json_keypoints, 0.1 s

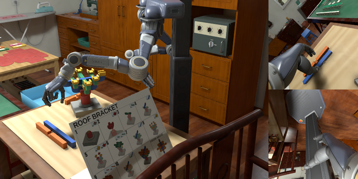R 85 -81 832, -42 90 -13, -31 -27 -91, 96, tips 15 -12 123, 21 106 124, 4 106 125, -13 107 122, -28 104 102. L 582 467 965, 0 -1 -100, -94 -34 0, 45, tips 15 -17 124, 24 -76 125, 7 -77 125, -10 -40 66, -21 -39 59. Base. Camera 244 1829 1606, -3 -92 -40, -100 5 -3
{"right": {"points": [135.1, -188.7, 847.7, 103.1, -64.8, 884.9, 67.3, -96.6, 779.2], "thumb": [15.0, -12.1, 123.1], "index": [21.1, 105.7, 124.2], "middle": [4.0, 106.3, 125.3], "ring": [-12.5, 106.7, 121.6], "little": [-28.1, 104.4, 102.2]}, "left": {"points": [581.7, 468.1, 1085.4, 551.4, 456.0, 965.4, 612.5, 478.2, 965.3], "thumb": [14.6, -16.6, 124.3], "index": [23.6, -76.5, 125.2], "middle": [6.6, -76.7, 125.0], "ring": [-9.9, -40.1, 66.1], "little": [-21.3, -39.0, 59.2]}, "base": [0.0, 0.0, 0.000]}

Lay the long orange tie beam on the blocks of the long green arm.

{"right": {"points": [135.0, -188.7, 847.7, 102.9, -64.8, 884.9, 67.2, -96.6, 779.2], "thumb": [14.9, -12.0, 123.1]}, "left": {"points": [607.9, 494.6, 1044.1, 580.3, 477.9, 924.1, 635.9, 511.2, 924.1], "thumb": [14.6, -16.5, 124.3], "index": [23.6, -75.9, 125.1], "ring": [-9.7, -40.3, 65.7], "little": [-21.0, -39.1, 59.5]}}
